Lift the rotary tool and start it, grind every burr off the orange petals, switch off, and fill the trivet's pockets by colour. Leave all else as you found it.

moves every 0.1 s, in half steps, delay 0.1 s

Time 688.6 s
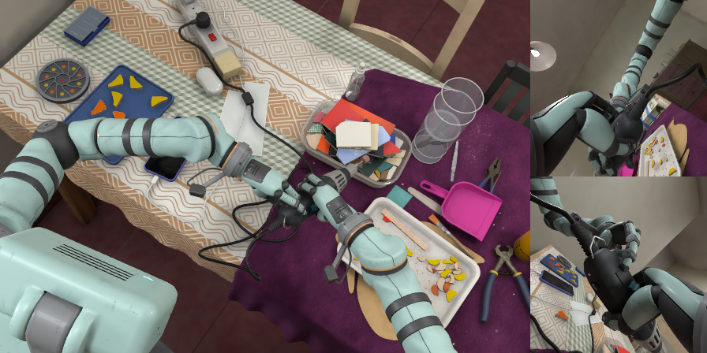C564 R541745357464577553458436564019t514519602i517553606m502548604e582709250 L533737346562573472440568543023t512486604i513437606m505463554e425744377

R503494500497496505500 Lm500500501
R503494500497496505500 Lt502495500
R503494500494496505500
R504494502494496505500 Lt502496500i500507499
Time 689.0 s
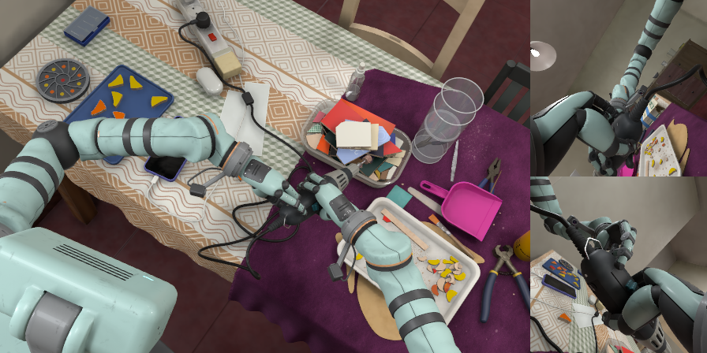C564 R541745357459577550458436564019t514519602i518553606m502548604e581709252 L533737346562573472440568543023t512486605i513437606m505463555e425744377

R503494500497496505500 Lt502498500i500505499m500500501
R503494500497496505500 Li500504499m500500502
R503494500495496504500 Lt502499500
R504494502495496504500 Lt501500500i501504500m500501503
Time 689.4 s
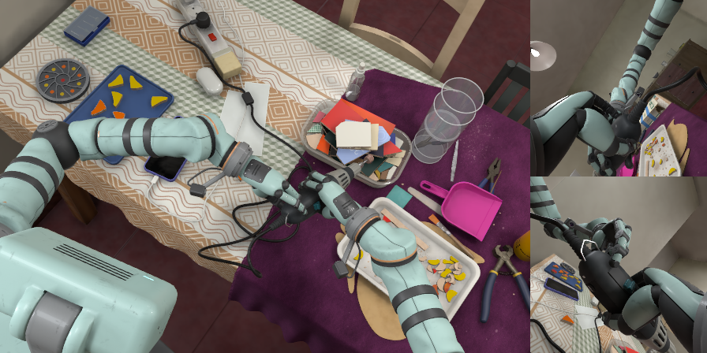C564 R542745357455576546459436565019t514519602i518553606m502548604e581709253 L533737346562573472440568543023t513486605i512437605m505463556e425744377

R503494500495496507500 Lt500498499i501505499
R503494500495498507500 Lm500500501
R503494500495496504500
R503492500495496504500 Lt501496499i501507499m500500499
